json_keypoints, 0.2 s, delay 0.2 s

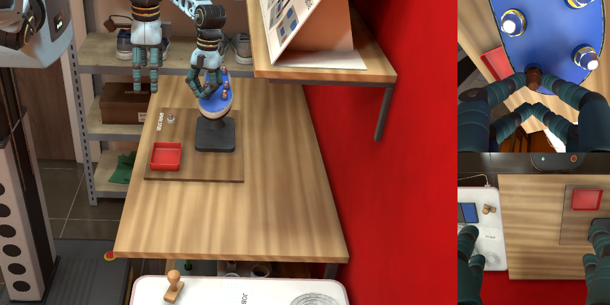R 359 -200 418, 0 0 -100, 0 100 0, 112, tips 19 -66 131, 19 66 131, -19 66 131, -19 -66 131. L 482 55 237, -7 -12 -99, 91 -40 -1, 12, tips 18 14 131, 19 -14 131, -19 -7 128, -19 5 128. Base. Camera 496 -1264 940, 4 82 -57, 100 -2 5
{"right": {"points": [359.4, -200.5, 538.3, 359.2, -266.1, 418.1, 359.3, -134.4, 418.5], "thumb": [18.6, -65.8, 131.2], "index": [18.6, 65.7, 131.2], "middle": [-18.6, 65.7, 131.2], "ring": [-18.6, -65.7, 131.2]}, "left": {"points": [489.4, 68.9, 356.4, 496.1, 48.4, 237.3, 467.1, 61.2, 237.6], "thumb": [18.0, 13.8, 131.0], "index": [18.6, -14.0, 131.3], "middle": [-18.6, -7.5, 128.0], "ring": [-18.6, 4.6, 128.3]}, "base": [0.0, 0.0, 0.000]}

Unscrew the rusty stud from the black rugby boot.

{"right": {"points": [359.2, -200.3, 538.3, 359.2, -265.9, 418.2, 359.2, -134.2, 418.5]}, "left": {"points": [491.0, 70.5, 356.8, 507.9, 63.3, 237.7, 491.9, 51.2, 237.9], "thumb": [18.2, 4.2, 127.4], "index": [18.6, 2.2, 124.4], "middle": [-18.6, -1.2, 124.9], "ring": [-18.6, -1.9, 125.0]}}
